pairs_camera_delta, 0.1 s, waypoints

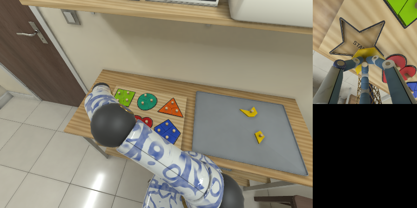R -228 91 798, 0 58 82, 100 2 -1, 8, tips 0 -13 146, 11 6 146, -10 6 146. Base. Camera 1526, 0 -57 -82

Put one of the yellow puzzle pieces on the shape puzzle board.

position x=+0 y=+9 z=+10 grip=-8 thumb thumb_x=+0 thumb_y=+8 thumb_z=-4 index index_x=-9 index_y=-4 index_z=-4 middle middle_x=+10 middle_y=-6 middle_z=-6 | base forward=+0 left=+1 turn_left=+0.0
